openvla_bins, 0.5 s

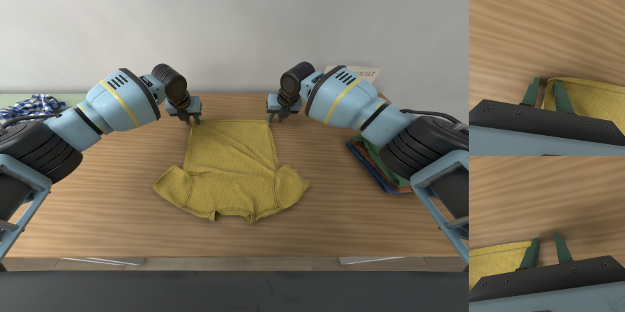R 167 -152 637, -5 31 95, 100 3 4, 30. L -166 -140 627, 6 31 95, 100 -3 -5, 30. Base. Head 0 52. Camera 1227, 0 -62 -79

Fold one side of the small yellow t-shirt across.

147 123 122 128 128 128 70 109 123 122 128 128 128 69 128 128 128 128 128
